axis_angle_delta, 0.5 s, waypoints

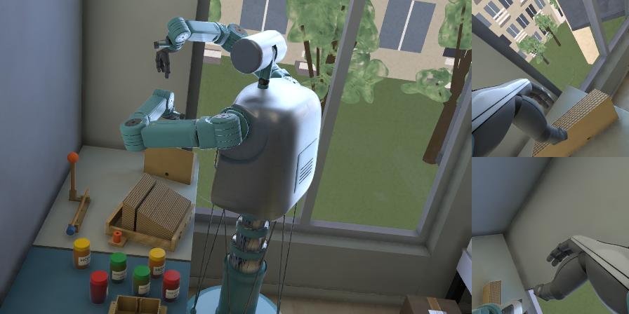R 507 -62 1220, -5 -4 -100, 82 -57 -2, 53, tips 15 13 125, 21 81 125, 4 81 125. L 433 -55 970, 0 0 -100, -22 98 0, 57, tips 15 -11 125, 21 -82 125, 4 -83 126. Base. Camera -603 1607 1941, 36 -81 -46, -87 -47 14

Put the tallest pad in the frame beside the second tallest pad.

right position: 0.0 0.0 0.0; gripper: 5.3; thumb: 0.0 0.0 0.0; index: 0.0 0.0 0.0; middle: 0.0 0.0 0.0
left position: 0.0 0.0 -5.2; gripper: 5.7; thumb: 0.0 0.1 0.0; index: 0.0 0.0 0.0; middle: 0.0 0.0 0.0
base: 0.0 0.0 0.0
